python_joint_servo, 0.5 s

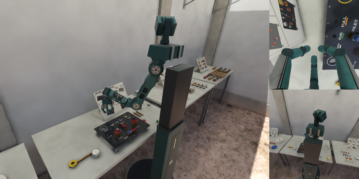R joints -40 16 100 -38 -97 -122, 437 207 143, 0 0 -100, -87 50 0, 26, tips 0 -21 153, 18 11 152, -18 11 152. Torso joints 796. Base. Camera -542 831 899, 65 -64 -42, -69 -72 4
arm.servo_j([-0.692, 0.283, 1.739, -0.655, -1.701, -2.127])
arm.gripper.move(0.026)
arm.move_thumb(0.000, -0.021, 0.153)
arm.move_index(0.018, 0.011, 0.152)
arm.move_middle(-0.018, 0.011, 0.152)
torso.move(0.796)
base.move(0.000, 0.000, 0.000)

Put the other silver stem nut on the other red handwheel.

arm.servo_j([-0.690, 0.285, 1.734, -0.654, -1.698, -2.127])
arm.gripper.move(0.025)
arm.move_index(0.018, 0.010, 0.152)
base.move(0.017, 0.000, 0.000)
